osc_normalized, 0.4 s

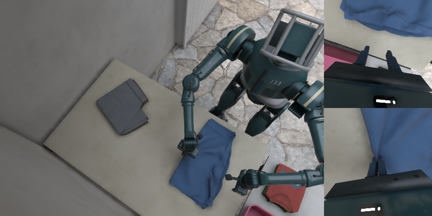R 554 -25 40, 0 0 -100, -25 97 0, 4. L 501 268 140, 8 -7 -99, -92 -39 -4, 49. Base. Camera 835 157 1498, -23 -31 -92, -75 66 -4

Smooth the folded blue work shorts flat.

[0.015, -0.043, -0.035, 0.000, 0.000, 0.000, 1.00, 0.000, 0.000, 0.000, 0.000, 0.000, 0.000, 0.12, 0.000, 0.000, 0.000]
